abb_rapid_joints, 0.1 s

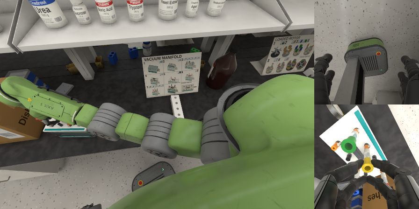R joints -46 57 16 32 141 110 67, 565 287 1137, 22 15 -96, -54 84 1, 10, tips 19 -11 146, 18 15 146, -18 5 146, -18 -6 146. L joints 84 8 -11 68 148 98 -128, 98 436 694, -7 -28 -96, 97 -26 0, 126, tips 18 74 147, 18 -74 147, -18 -74 147, -18 74 147. Torso joints 848. Base. Head -28 58. Camera 94 -29 1680, 47 -25 -85, -47 -88 0
T_ROB_R: MoveAbsJ [-46.1,57.4,16.5,32.2,141.1,110.3,67.4], vmax, fine, tool0;
T_ROB_R: g_MoveTo 10.1;
T_ROB_R: Set_thumb [18.6,-11.0,146.4];
T_ROB_R: Set_index [18.4,15.0,146.2];
T_ROB_R: Set_middle [-18.4,5.4,145.8];
T_ROB_R: Set_ring [-18.4,-5.8,145.7];
T_ROB_L: MoveAbsJ [83.6,7.8,-11.2,68.3,147.7,98.1,-127.9], vmax, fine, tool0;
T_ROB_L: g_MoveTo 126.1;
T_ROB_L: Set_thumb [18.4,74.0,146.6];
T_ROB_L: Set_index [18.4,-74.1,146.5];
T_ROB_L: Set_middle [-18.4,-74.1,146.5];
T_ROB_L: Set_ring [-18.4,74.0,146.6];
Set_torso [847.5];
Set_base [0.0,0.0,0.0];
Set_head [-27.9,57.9];

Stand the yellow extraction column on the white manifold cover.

T_ROB_R: MoveAbsJ [-46.1,57.4,16.4,32.2,141.1,110.3,67.4], vmax, fine, tool0;
T_ROB_R: g_MoveTo 12.9;
T_ROB_R: Set_thumb [18.6,-13.1,146.6];
T_ROB_R: Set_index [18.4,16.0,146.2];
T_ROB_R: Set_middle [-18.4,7.5,146.2];
T_ROB_R: Set_ring [-18.4,-7.8,146.1];
T_ROB_L: Set_ring [-18.4,74.1,146.5];
